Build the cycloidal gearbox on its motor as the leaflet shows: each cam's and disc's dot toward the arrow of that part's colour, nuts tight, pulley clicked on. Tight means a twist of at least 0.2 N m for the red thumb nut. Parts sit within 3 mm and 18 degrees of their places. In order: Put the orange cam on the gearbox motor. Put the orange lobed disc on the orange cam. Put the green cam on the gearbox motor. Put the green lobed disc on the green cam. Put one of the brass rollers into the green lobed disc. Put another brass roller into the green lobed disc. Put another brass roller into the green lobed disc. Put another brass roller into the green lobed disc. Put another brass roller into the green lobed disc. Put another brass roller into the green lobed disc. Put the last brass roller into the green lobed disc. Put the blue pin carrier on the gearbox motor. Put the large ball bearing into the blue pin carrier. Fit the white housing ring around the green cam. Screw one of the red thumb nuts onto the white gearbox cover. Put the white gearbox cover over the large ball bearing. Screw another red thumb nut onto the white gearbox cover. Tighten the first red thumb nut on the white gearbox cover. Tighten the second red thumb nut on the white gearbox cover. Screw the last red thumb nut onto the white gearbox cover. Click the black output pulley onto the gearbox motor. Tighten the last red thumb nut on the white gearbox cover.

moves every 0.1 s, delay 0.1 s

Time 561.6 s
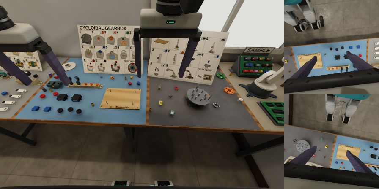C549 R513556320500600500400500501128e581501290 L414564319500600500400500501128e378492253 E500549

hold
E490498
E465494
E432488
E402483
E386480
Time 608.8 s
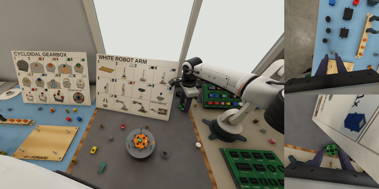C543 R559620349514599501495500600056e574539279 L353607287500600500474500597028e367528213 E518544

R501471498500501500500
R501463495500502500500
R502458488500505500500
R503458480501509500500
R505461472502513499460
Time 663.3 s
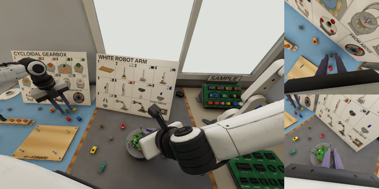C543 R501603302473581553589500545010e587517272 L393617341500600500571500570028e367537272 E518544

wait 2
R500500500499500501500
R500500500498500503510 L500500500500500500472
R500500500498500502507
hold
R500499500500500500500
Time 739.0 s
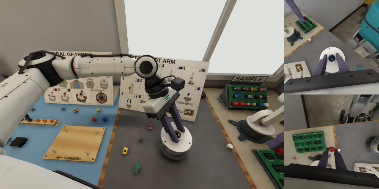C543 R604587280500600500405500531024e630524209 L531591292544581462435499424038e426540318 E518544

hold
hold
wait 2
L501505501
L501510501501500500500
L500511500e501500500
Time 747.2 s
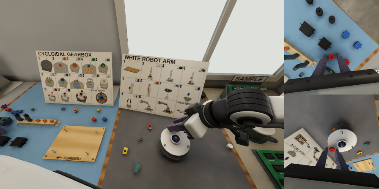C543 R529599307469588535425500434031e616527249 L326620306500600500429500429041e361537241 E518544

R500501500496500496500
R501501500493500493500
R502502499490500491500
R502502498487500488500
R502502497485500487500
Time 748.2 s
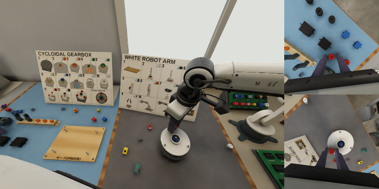C543 R530601305499600502425500433031e596520267 L326620306500600500429500429041e361537241 E518544

R500500501499500499500
hold
hold
L500500500500500500460
hold
hold
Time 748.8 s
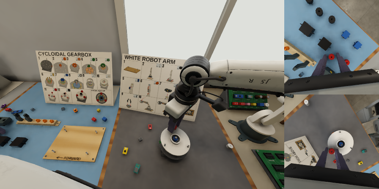C543 R530601305500600500425500434031e594520268 L326620306500600500429500429041e361537241 E518544

hold
hold
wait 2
R500500500500499500500
R500500500500498500469
Re500496499
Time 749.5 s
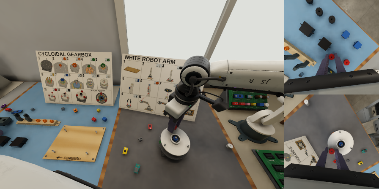C543 R530601305500600500426500433031e594520268 L326620306500600500429500429024e361537241 E518544

hold
hold
R500500500500503500500
R500500500500516500500
R500500500500532500500
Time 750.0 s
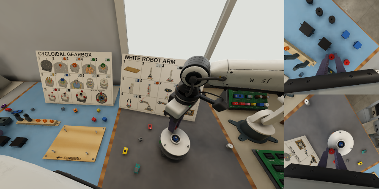C543 R530601305500600500425500434024e594519268 L326620306500600500429500429024e361537241 E518544

R500500500500545500500
R500500500500552500500
R500500500500555500500e498491499
R500500500500555500500
R500500500500555500500
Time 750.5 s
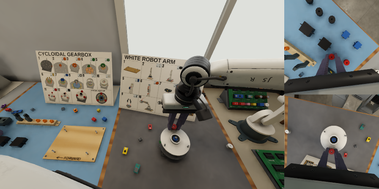C543 R530601305500600500401500512024e593516268 L326620306500600500429500429024e361537241 E518544

R500500500500555500500e496490499
R500500500500555500500
R500500500500555500500
R500500500500556500500
R500500500500556500500e494489499
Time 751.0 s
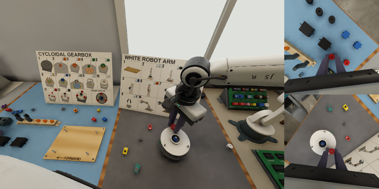C543 R530601305500600500461500592024e592512267 L326621306500600500429500429024e361537241 E518544

R500500500500555500500
R500500500500555500500
R500499500500555500500e493487498
R500499500500555500500
R500499500500555500500
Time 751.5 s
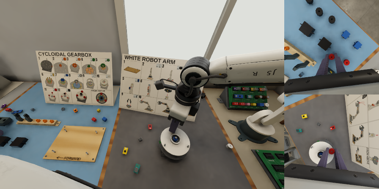C543 R530601305500600500561500579024e589506267 L326620306500600500429500429024e361537241 E518544

R500499500500556500500
R500499500500556500500e489485497
R500499500500555500500
R500499500500555500500
R500499500500555500500
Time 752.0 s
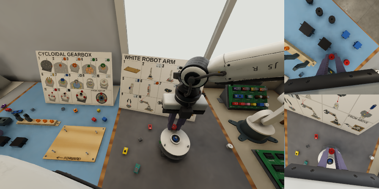C543 R530601305500600500599500485024e584498265 L326620306500600500429500429024e361537241 E518544

R500499500500555500500e485484496
R500499500500555500500
R500499500500555500500
R500499500500554500500e490491497
R500499500500549500500
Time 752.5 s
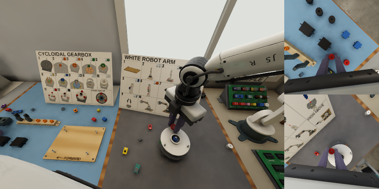C543 R530601305500600500536500407024e576490263 L326620306500600500429500429024e361537241 E518544

R500499500500540500500
R500499500500522500500
R500499500500507500500
hold
hold
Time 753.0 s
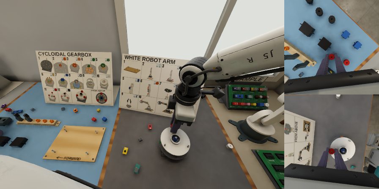C543 R530601305500600500479500402024e572487262 L326620306500600500429500429024e361537241 E518544

hold
hold
R500498499
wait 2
R500498499500500500510 L500492500
R500498499500497500507 L500483500
R500498499500484500500 L502474499e500500495
R500498499500468500500 L504469500
R500499499500455500500 L508471500500501499500
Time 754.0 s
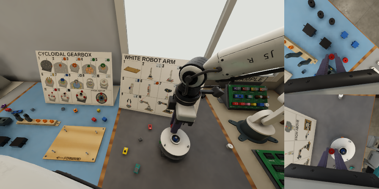C543 R530601305500600500489500401031e573488263 L327613306500600500429500429024e361537240 E518544

R500501500500448500500 L513476501
R500501501500446500500 L517478502499501498500
R500500500500445500500 L522479501499501498500
R500500500500445500500 L529485502500502497500
R500500500500445500500 L534490503500502496500
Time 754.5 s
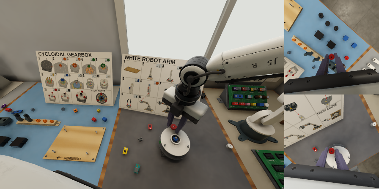C543 R530601305500600500575500434031e582496265 L335600307502600500428501431024e361535237 E518544

R500500500500445500500 L539494504499502496500
R500501500500445500500 L543495504499503496500e500503497
R501501500500445500500 L547498503500503496500e500505498
R500500500500444500500 L549500504500503496500e500504500
R499500500500444500500 L550502504500503496500
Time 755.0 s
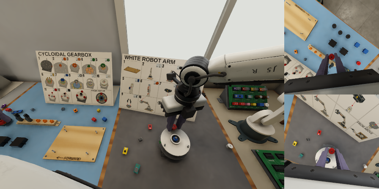C543 R530601305500600500594500533031e587504266 L357596309508600499425505434024e361536235 E518544

R500500500500445500500 L551503505499504497500
R501500500500445500500e506509500 L551503505499504498500
R500500500500445500500 L550503505500503498500
R500500500500445500500 L550503504500503498500
R500500500500445500500 L550502503499504499500
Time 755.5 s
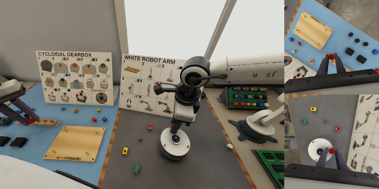C543 R530601305500600500517500599031e591510267 L385597311511599498421508439024e361536239 E518544

R500500500499445500500e503508501 L550502503499504500500
R500500500499445500500 L550502502500504500500
R499500500500445500500 L549501501500503500500
R500501500500445500500e502507501 L549499500500503500500
R501500500500444500500 L549499498499504500500
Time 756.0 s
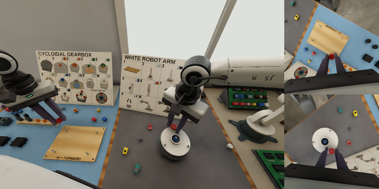C543 R530601305500600500423500563031e593515268 L412598312510599496417506444024e362535254 E518544

R500500500500444500500 L549499497499504501500
R500500500500445500500 L550498496500504501500
R500500500500446500500e500504501 L550497495500503500500
R500500500500452500500e500500500 L549496493500503500500e522497543
R500500500500461500469 L548496492500503500500
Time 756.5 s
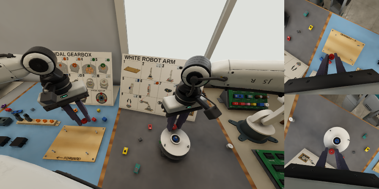C543 R530601305500600500407500464031e594519268 L440597310508600495413504450024e369535277 E518544

R500500500500477500500 L545496492500502501500
R500500500500495500500 L541497491500502501500
R500500500500516500500 L531497493
R500500500500533500500 L520498496500501499500
R499500500500545500500 L510499498
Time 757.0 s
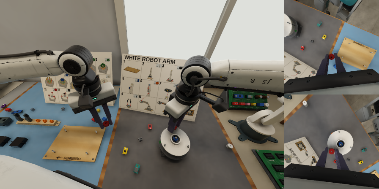C543 R530601305500600500420500441031e594519268 L463595306505600495411502454024e385534298 E518544

R499500500500552500500
R500500500500554500500
R500500500500555500500e497490499
R500500500500555500500
R500500500500555500500
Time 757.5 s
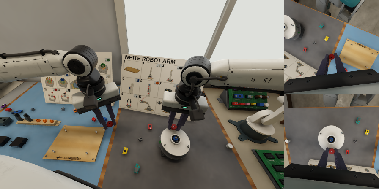C543 R530601305500600500405500532024e593516268 L465595305506600495411503454024e387534299 E518544

R500500500500555500500
R500500500500556500500e496490499
R500500500500556500500
R500500500500555500500
R500500499500555500500
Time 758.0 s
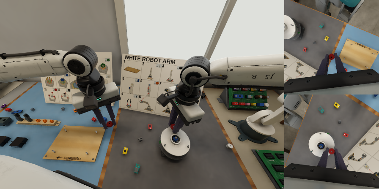C543 R530601305500600500482500598024e592512267 L465595305506600495411503454024e387534299 E518544

R500499499500555500500e495488498
R500499499500555500500
R500499499500555500500
R500499499500556500500e493487498
R500499499500556500500
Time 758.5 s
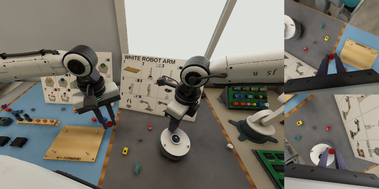C543 R530601305500600500576500565024e589507267 L465595305506600495411503454024e387534299 E518544

R500499499500555500500
R500499499500555500500
R500499499500555500500e489485497
R500499499500555500500
R500499499500555500500
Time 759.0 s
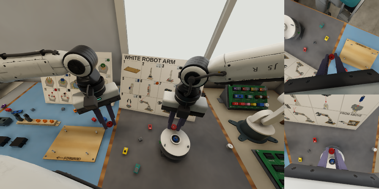C543 R530601305500600500594500465024e584499265 L465595305506600495411503454024e387534299 E518544

R499499499500555500500
R499499499500555500500
R499499499500554500500e483483495
R499499499500548500500
R499499499500540500500
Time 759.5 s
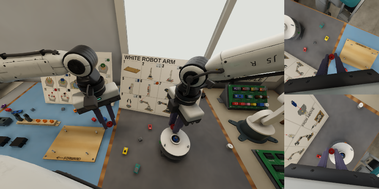C543 R530601305500600500516500401024e577491264 L465595305506600495411503454024e387534299 E518544

R499499499500523500500
R499499499500507500500
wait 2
R499499500500499500510
R499499500500499500507
hold
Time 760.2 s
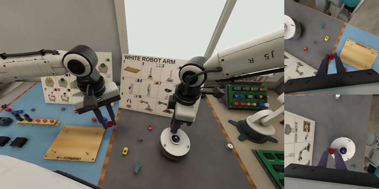C543 R530601305500600500478500402024e573488263 L465595305506600495411503454024e387534299 E518544

hold
hold
R501500500500500500500
R501500500500491500500
R500500500500476500500
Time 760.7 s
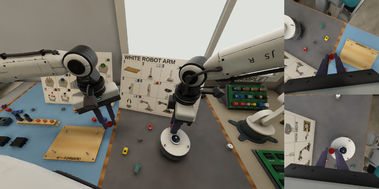C543 R530601305500600500481500402031e573488263 L465595305506600495411503454024e387534299 E518544

R500500499500461500500
R500500500500451500500
R500501500500447500500
R501501500500445500500
R500500500500445500500
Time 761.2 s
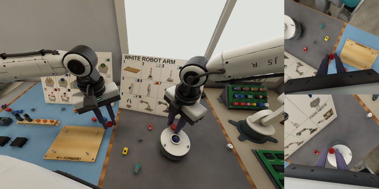C543 R530601305500600500560500420031e580494264 L465595305506600495411503454024e387534299 E518544

R500500500500445500500
R500500500500445500500
R500500500500445500500e508511502
R500500500500445500500
R500500500500445500500
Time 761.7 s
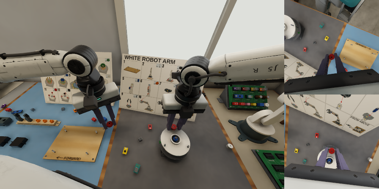C543 R530601305500600500599500513031e587502266 L465595305506600495411503454024e387534299 E518544

R500500500500445500500
R500500500500445500500e506510501
R500500500500444500500
R500500500500444500500
R500500500500445500500e504510502
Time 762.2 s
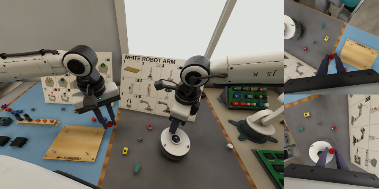C543 R530600305500600500537500593031e590509267 L465595305506600495411503454024e387534299 E518544

R500501500500445500500
R500500500500445500500 L500500500
R500500500500445500500e502507501
R500500500500445500500
R500500500500445500500
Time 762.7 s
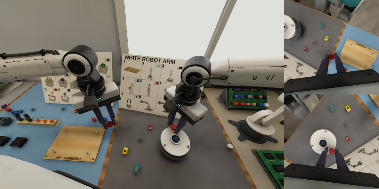C543 R530601305500600500437500578031e593514268 L465595305506600495411503454024e387534299 E518544

R500500500500445499500
R500501500500445499500e501505501
R500500500500444500500
R500500500500444500500
R500500500500449500500
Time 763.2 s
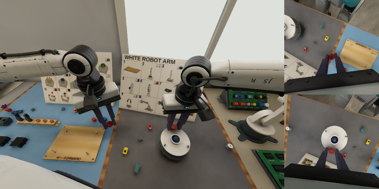C543 R530601305500600500401500483031e594518268 L465595305506600495411503454024e387534299 E518544

R500500500500456500500e501502500
R500500500500469499469
R500500500500486499500
R500500500500496500500
R500500500
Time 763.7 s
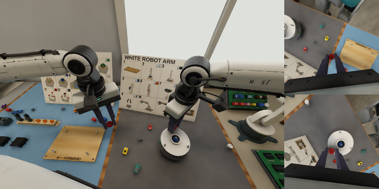C543 R530601305500600500427500432031e594520268 L465595305506600495411503454024e387534299 E518544

hold
hold
R500500500500509500500
R500500500500525500500
R500500500500539500500
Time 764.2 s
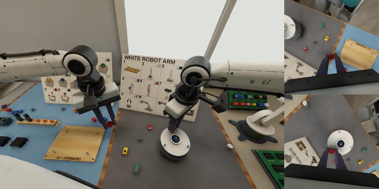C543 R530601305500600500420500440024e595520268 L465595305506600495411503454024e387534299 E518544

R500500500500549500500
R500500500500554500500e498492499
R500500500500555500500
R500500500500555500500
R500500500500555500500
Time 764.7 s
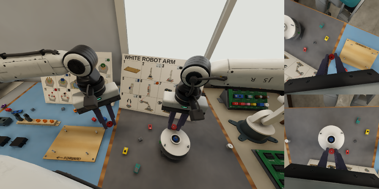C543 R530601305500600500405500532024e594517268 L465595305506600495411503454024e387534299 E518544

R500500500500556500500e497490499
R500500500500556500500
R500500500500555500500
R500500499500555500500e496490499
R500500499500555500500
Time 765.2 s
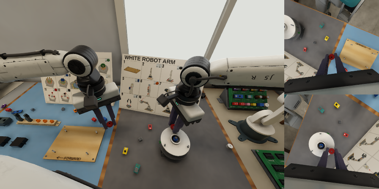C543 R530601305500600500481500598024e592513268 L465595305506600495411503454024e387534299 E518544

R500500499500555500500
R500500499500556500500e495489498
R500500499500556500500
R500500499500555500500
R500500499500555500500
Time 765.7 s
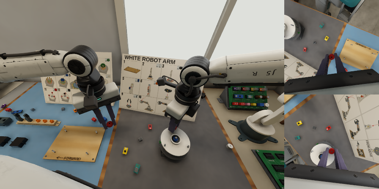C543 R530601305500600500577500564024e590507267 L465595305506600495411503454024e387534299 E518544

R500500499500555500500e492486498
R500500499500555500500
R500500499500555500500
R500500499500555500500
R500500499500556500500e488485496
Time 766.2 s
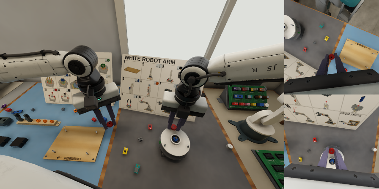C543 R530601305500600500594500465024e586501266 L465596305506600495411503454024e387534299 E518544

R500500499500556500500
R500500499500555500500
R499500499500555500500
R499500499500551500500
R499499499500545500500
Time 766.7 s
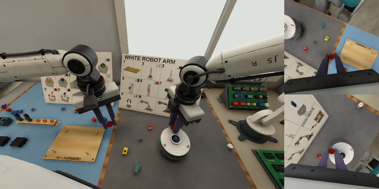C543 R530601305500600500516500401024e579493264 L465595305506600495411503454024e387534299 E518544

R500499499500531500500
R500499499500514500500
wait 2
R499499499500499500510
R499499499500499500507
hold
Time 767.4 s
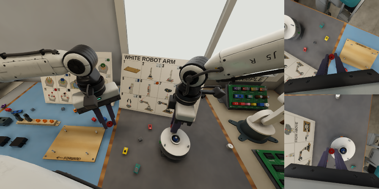C543 R530601305500600500478500402024e574489263 L465595305506600495411503454024e387534299 E518544

hold
R500500500500497500500
R501500501500483500500
R500500501500468500500
R500500500500456500500
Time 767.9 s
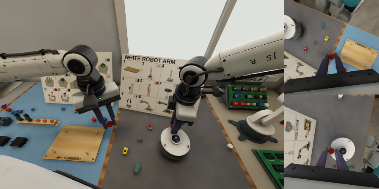C543 R530601305500600500490500401031e576490263 L465595305506600495411503454024e387534299 E518544

R500500500500448500500
R500500500500445500500
R500500500500445500500e511512503
R500500500500445500500
R500500501500445500500
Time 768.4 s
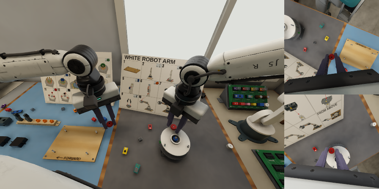C543 R530601305500600500575500434031e583497265 L465595305506600495411503454024e387534299 E518544

R500501500500445500500
R500501500500445500500
R500500500500445500500e507511502
R500500500500445500500
R500500500500444500500
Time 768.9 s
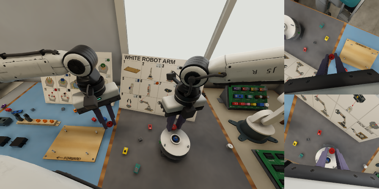C543 R530601305500600500594500533031e588505267 L465595305506600495411503454024e387534299 E518544

R500500500500444500500
R500500500500445500500e505509501
R500500500500445500500
R500500500500445500500
R500500500499445500500e503508501
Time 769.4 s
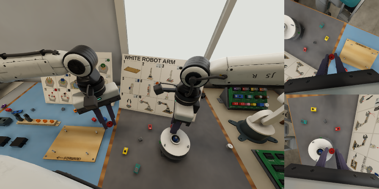C543 R530601305500600500517500599031e591511267 L465595305506600495411503454024e387534299 E518544

R500500500500445500500
R500500500500445500500
R500501500500445500500
R500500500500445500500e501506501
R500500499500445499500
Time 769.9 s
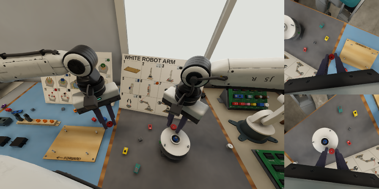C543 R530601305500600500423500563031e594516268 L465595305506600495411503454024e387534299 E518544

R500500500500444500500
R500500500500444500500
R500500500500446500500e500504501
R500500500500452499500
R500500500500461499469
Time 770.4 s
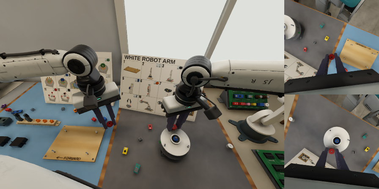C543 R530600305500600500407500464031e595519268 L465595305506600495411503454024e387534299 E518544

R500500500500477500500
hold
hold
hold
hold
